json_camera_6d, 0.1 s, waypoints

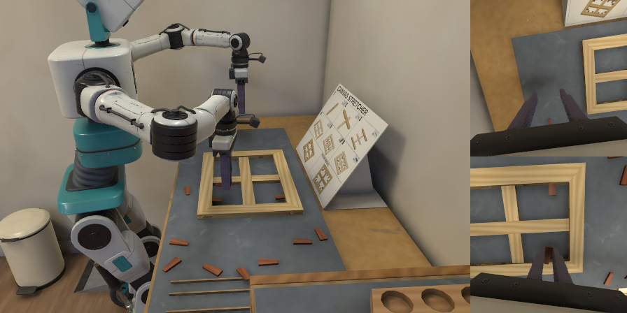R -25 80 1060, 2 90 44, -16 44 -88, 19. L 26 -196 1420, 3 89 45, 4 45 -89, 58. Base. Camera 613, -3 -89 -45
{"right": {"position": [-0.025, 0.080, 1.060], "rotation": [0.986, 0.052, -0.157, -0.164, 0.438, -0.884], "gripper": 0.019}, "left": {"position": [0.026, -0.196, 1.420], "rotation": [0.999, -0.045, 0.021, 0.038, 0.445, -0.894], "gripper": 0.058}, "base": [0.000, 0.000, 0.000]}

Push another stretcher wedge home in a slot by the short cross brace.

{"right": {"position": [-0.031, 0.070, 1.099], "rotation": [0.999, -0.006, -0.035, -0.028, 0.448, -0.894], "gripper": 0.015}, "left": {"position": [0.026, -0.197, 1.420], "rotation": [0.999, -0.045, 0.020, 0.038, 0.444, -0.895], "gripper": 0.058}, "base": [0.000, 0.000, 0.000]}
